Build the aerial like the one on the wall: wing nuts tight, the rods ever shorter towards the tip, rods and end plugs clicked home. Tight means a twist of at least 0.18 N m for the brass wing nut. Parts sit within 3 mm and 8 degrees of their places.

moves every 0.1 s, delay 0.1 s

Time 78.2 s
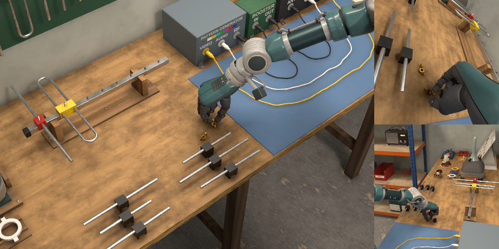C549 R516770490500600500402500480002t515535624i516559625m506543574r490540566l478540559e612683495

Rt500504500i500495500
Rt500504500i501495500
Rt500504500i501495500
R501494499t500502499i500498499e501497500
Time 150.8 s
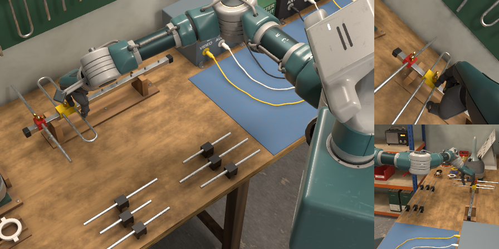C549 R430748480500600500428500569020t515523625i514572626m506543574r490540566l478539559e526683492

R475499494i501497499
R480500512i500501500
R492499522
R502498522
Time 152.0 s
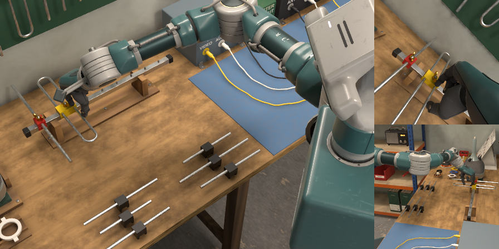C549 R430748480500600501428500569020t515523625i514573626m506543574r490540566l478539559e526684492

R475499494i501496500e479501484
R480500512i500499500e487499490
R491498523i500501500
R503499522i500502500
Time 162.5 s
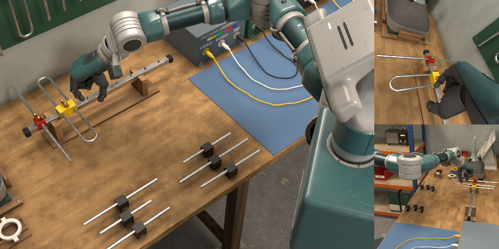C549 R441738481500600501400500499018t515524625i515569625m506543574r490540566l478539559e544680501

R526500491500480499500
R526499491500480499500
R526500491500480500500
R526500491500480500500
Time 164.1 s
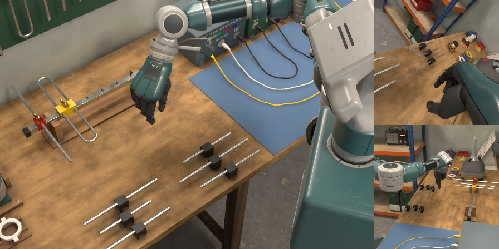C549 R482738467499600500458499409018t515524625i515569625m506543574r490540566l478539559e569683506

R525500491500480500500
R525499491501480500500
R526499491501480500500
R526500490500480499500
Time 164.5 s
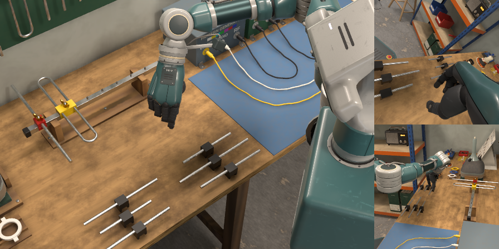C549 R492738464499600500485500401018t515524625i515569625m506543574r490540566l478539559e571683506

R526500491500481499500
R525500491500480499500
R525500491500480500500
R525500491500480500500
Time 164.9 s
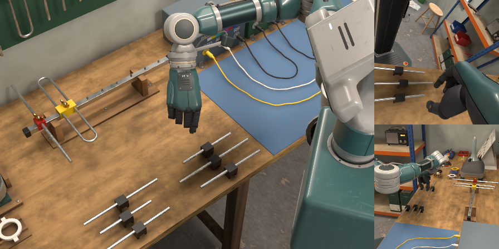C549 R503739461500600500513500401018t515524625i515569625m506543574r490540566l478539559e573683506

R526500491500481500500
R524505491501480499500e501496501
R522513492501480499500e498499500
R516525493500481500500
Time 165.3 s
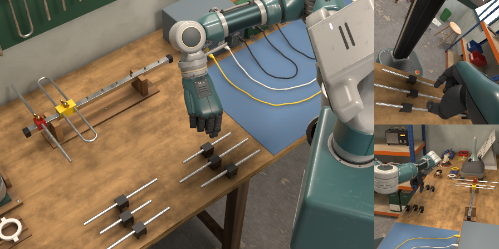C549 R513740458500600500540500408018t515524625i515569625m506543574r490540566l478539559e574683506

R512537495500483500500
R507538497500486500500
R503530498500490500500
R501518499500495500500
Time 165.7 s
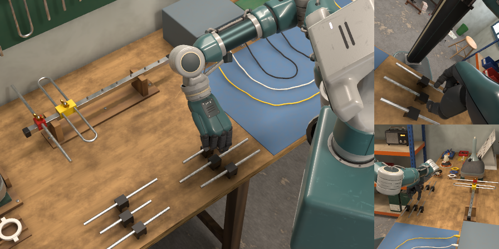C549 R517753456500600499559499419018t515524625i515569625m506543574r490540566l478539559e570686506

R501508499501498500500
hold
hold
hold
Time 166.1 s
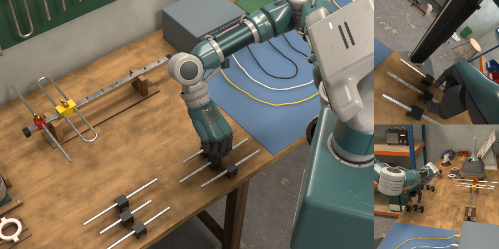C549 R517757456500600500562500421018t515524625i515569625m506543574r490540566l478539559e568688505

R500505497
R500512496
R500517496
R500517498
R500515499
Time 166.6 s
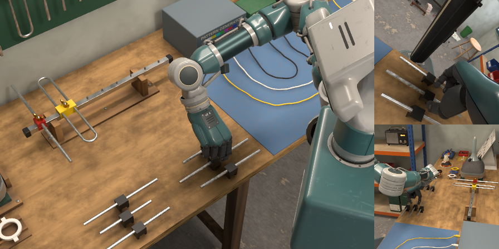C549 R517761455500600500562500421018t515524625i515569625m506543574r490540566l478539559e567689505

R501512499
hold
R501502499
hold
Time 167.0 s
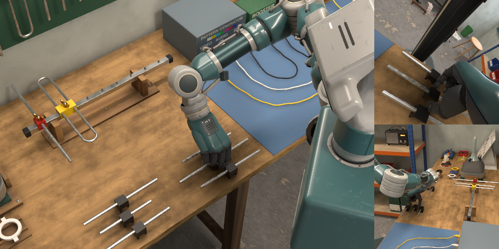C549 R517766455500600500562500421018t515524625i515569625m506543574r490540566l478539559e566691505

hold
Rt500507499i500496500
hold
Rt500506500
Rt500504500i500496500
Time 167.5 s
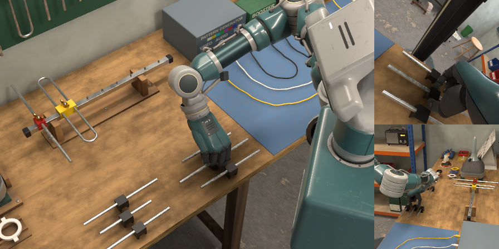C549 R517766455500600500562500421011t515530624i516566625m506543574r490540566l478539559e566691505

hold
Rt500500499i499500500
Rt500506498i500495498m500500499
Rt501511497i501490497m500500497r500500497l501500498
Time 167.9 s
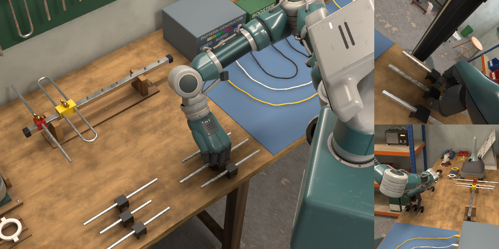C549 R517766455500600500562500421010t515530624i515565625m506543574r490540566l478539559e566691505

Rt501514496i502487496
Rm500500497r500500497l501501497
R500494498m500500497r500500497
R500485498m500500497r500500497l500500498
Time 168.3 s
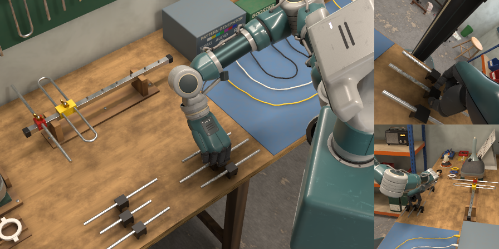C549 R517766455500600500562500421007t515532624i515564625m506544571r490540563l479540557e566691505

R500472499500501500500m500500497r500500497l500500498
R501459499500503500500m500500497r500500497l500500498e510486502
R498452500500508500500e512484502
R494452502500514500500m500500497r500501498l500501498e515485502
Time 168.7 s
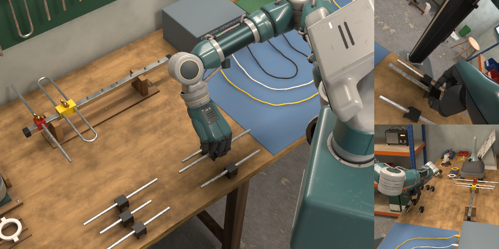C549 R516753455500600500559500420007t515532624i515564625m507544567r490540559l479540554e568687505

R488459505500518500500e512489501
R482467508500520500500
R475476511499520500500m500501498r499501499l500501498
R468484515499520500500
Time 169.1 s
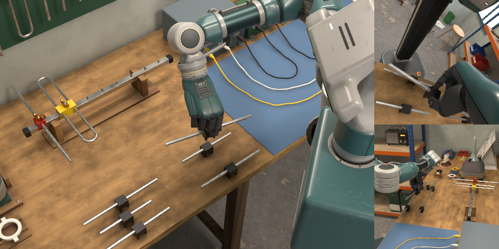C549 R511738458500600500538500407007t515532624i515564625m507544564r490541558l478541553e573683506

R463491517500519500500
R459496518500519500500i502487496r500501499
R458499519500519500500
R457499520500519500500e478500498
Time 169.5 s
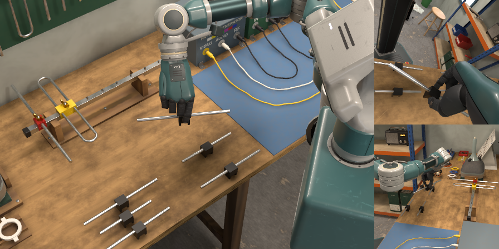C549 R495735466500600499511499401008t515532624i515564625m507545563r490542556l478542551e568682506

R457499520501519501500e477499497
R457499520501520501500e478499497
R457500520501520501500e477501496
R457499521500520501500e474503495
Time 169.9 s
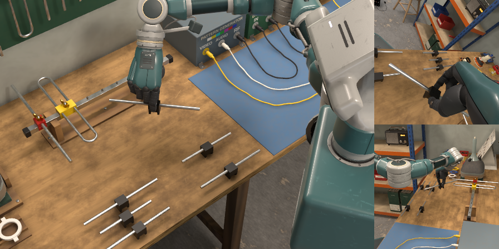C549 R477735475500600499483500401008t515532624i515564625m507545563r490542556l478542551e559682505

R456498520500519501500e475500494
R457500520501519500500
R457499520501519500500
R457498520501520501500
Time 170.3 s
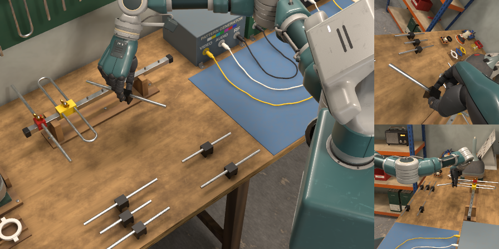C549 R460735484501600499458500409008t515532624i515564625m507545563r490542556l478542551e548683502

R457499520501520501500
R457500520501519501500
R461505517500519501500e470501485
R468513514501518500500
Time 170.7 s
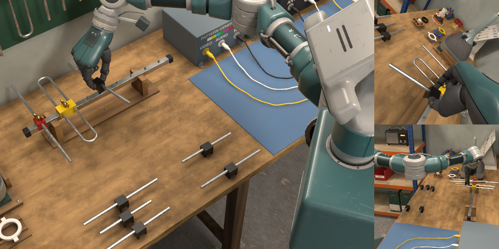C549 R442735493500600499435500424008t515532624i515564625m507545563r490542556l478542551e536683498

R479519510501515500500
R490521504501510501500
R498516501501505501500
hold
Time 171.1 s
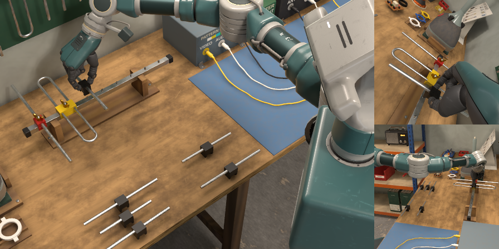C549 R434742496500600500422500438008t515532624i515564625m507545563r490542556l478542551e529685494

R501501498500501500500
hold
hold
R502505499500499502500
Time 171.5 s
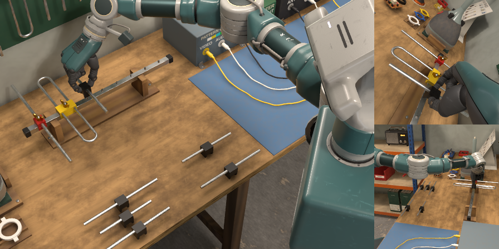C549 R434743496500600500421500439008t515532624i515564625m507545563r490542556l478542551e530686494

R502510499
R502512499500499502500
R501509498500499501500
R501507498
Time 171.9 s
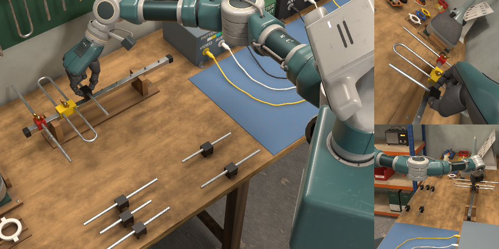C549 R434747496498600499422498438008t515532624i515564625m507545563r490542556l478542551e530688494

R501506499
R501505499
R501505499
Rt500512496r500501499
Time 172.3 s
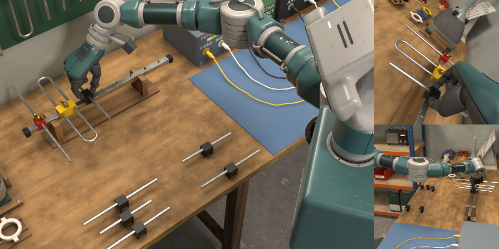C549 R434750496498600499422498437008t515532624i515564625m507545563r490542556l478542551e530690494

R501502499
hold
hold
R501501499t500509498i502490498
R501500499t500503499i501497499
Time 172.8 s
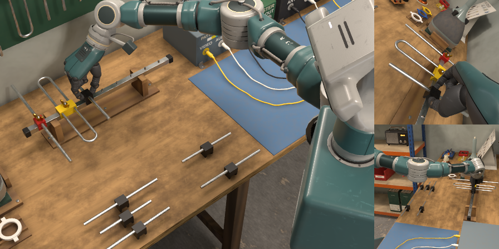C549 R434750496497600499422498437008t515532623i515564625m507545563r490543556l478542551e530690494

Rt500499500i500501500
R501499499t500499500
R501498499t500498500i500502500
R501495499t500498500i500502500
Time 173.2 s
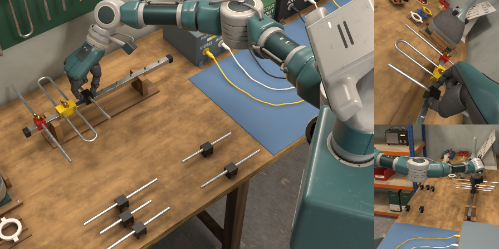C549 R434750496498600499422498437010t515531624i515566625m507545563r490543556l478542551e530690494

R502490499500500499500t500494500i500505500m500500502r500499502l500499501
R504486501501500498500t500494500m500499506
R509489508t500495500r500499505l501498505
R513495513t500497500m500500506r500499504l501499503
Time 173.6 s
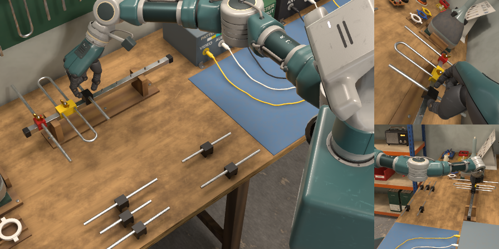C549 R435747497499600500422499437017t515526624i515570625m507544565r490542557l478541551e530689494

R512504511t500498501m500500506r500499507l501499506
R506510504l500499504
R501513499r500499504l500499504
R501518499r500500502l500500502
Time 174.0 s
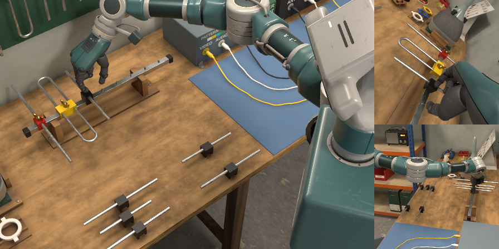C549 R438747501499600500422499437020t515522624i515571625m507544573r490541564l479539557e533689496

R502522500i499502502m500500501
R503525501501500497500r500500501
R504525501i499505503
Ri499507503
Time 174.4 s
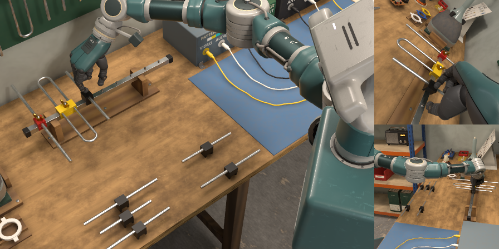C549 R437748500496600498422496438018t515522625i516567624m507544574r490541566l478539559e532690495

Ri499508503
Ri499509503
Ri499510503
R503522501t500502500i499508503
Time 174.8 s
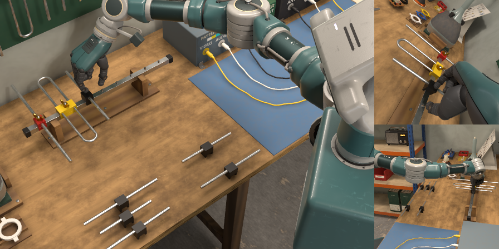C549 R438747500495600498422495438019t515522625i515567625m507544574r490540566l478539559e532691495

R503517501i499508502
R502509501i499508502
R502500500e499492501
R501490499
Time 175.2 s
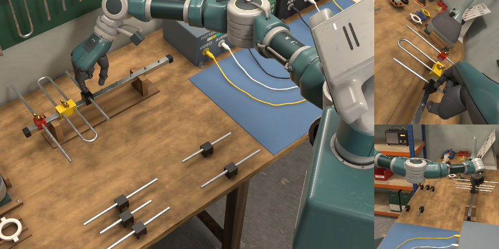C549 R438747501497600498422496438018t515524625i515570626m507544574r490540566l478539559e532690495

R500481498i499505500
R503476491501496500500i500499499
R508481480501489500500i500496499
R511490470501483500500i500495499
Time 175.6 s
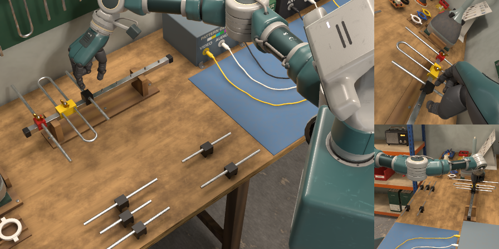C549 R438742500500600500423499436021t515524625i515575627m507544574r490540566l478539559e533686496

R511496463500480499500i500496499
R512499461500480500500
R512500460500480500500e499499499
R513500461500480500500
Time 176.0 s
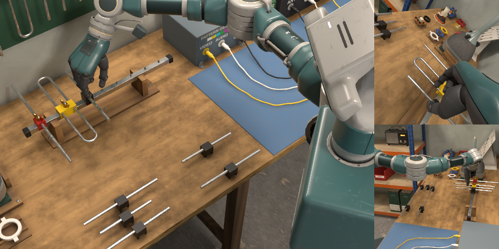C549 R442739487500600500442500419018t515524625i515570626m507544574r490540566l478539559e534686496

R513499461500480500500
R512499460500480500500
R512500461500480499500
R512500461500480499500
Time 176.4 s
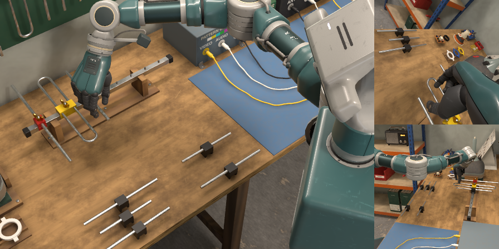C549 R447739472499600500467500406018t515524625i515570626m507544574r490540566l478539559e533686496

R513500461500480500500
R513500460500480500500e489500493
R513500461500480500500
R512499461500480499500
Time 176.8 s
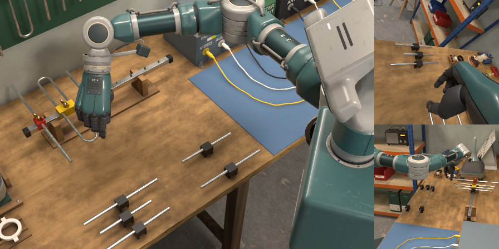C549 R452739456499600500495500400018t515524625i515570626m507544574r490540566l478539559e529687494

R512500461500480499500
R512500461500480500500
R513501461500480500500e484500488
R512505463500480500500
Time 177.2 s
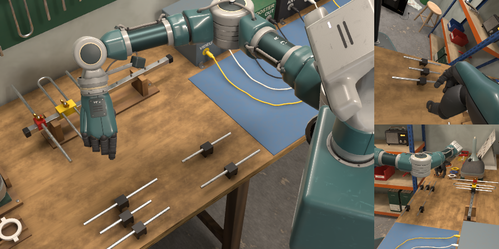C549 R456739441500600500523500403018t515524625i515570626m507544574r490540566l478539559e523687490

R510512467500480500500
R508525473500481500500
R506536482500483499500
R504538489500486500500
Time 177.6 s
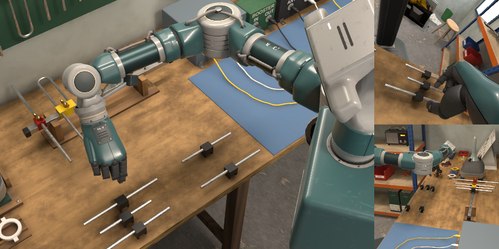C549 R460744428500600500549500413018t515524625i515570626m507544574r490540566l478539559e516690484

R502531495500490500500e493513489
R501519498500495500500e495506493
R501508499500498500500
hold
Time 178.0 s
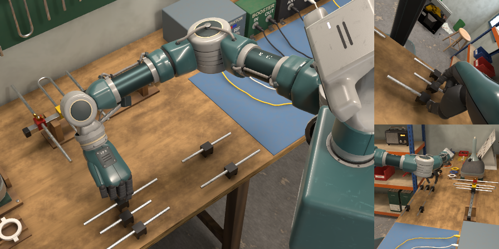C549 R461757425500600500561500421018t515524625i515570626m507544574r490540566l478539559e512695479

hold
hold
R499505500
R499512501
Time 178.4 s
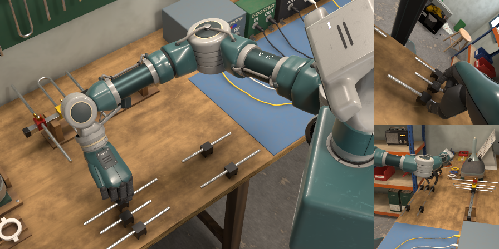C549 R461757425500600500562500421018t515524625i515570626m507544574r490540566l478539559e512695479

R500517500
R500517499
R500515499
R500512499
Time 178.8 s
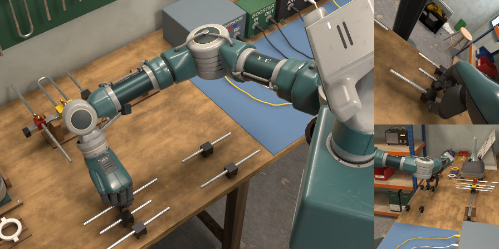C549 R461764426500600500562500421018t515524625i515570626m507544574r490540566l478539559e512698478

R501506499
hold
hold
hold
Rt500504500i500497500
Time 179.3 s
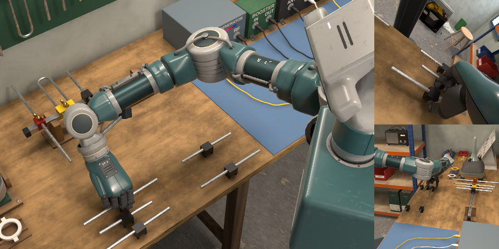C549 R461766426500600500562500421018t515524625i515570626m507544574r490540566l478539559e512700477

Rt500506500i500494500
Rt500506500
Rt500506500i500494500
Rt500506500i501494500
